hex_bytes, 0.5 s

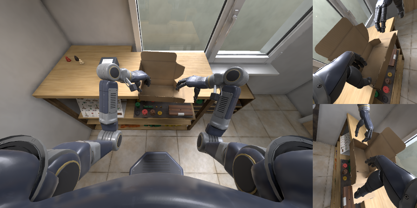R 168 464 360, -14 99 9, -83 -17 54, 96, tips 15 -11 123, 21 105 124, 4 106 125, -13 106 122, -28 102 104. L -72 467 406, 10 99 10, -71 14 -68, 41, tips 15 -19 124, 21 -75 126, 4 -75 125, -13 -76 122, -28 -77 109. Base. Head 0 58. Camera 1377, 0 85 53, 100 0 0

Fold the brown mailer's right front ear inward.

9B137A9AC6F67A19D0000800800800800800800800800800800800800800800800848553BC3592810AE1922800800800800800800800800800800800800800800800800800800800800
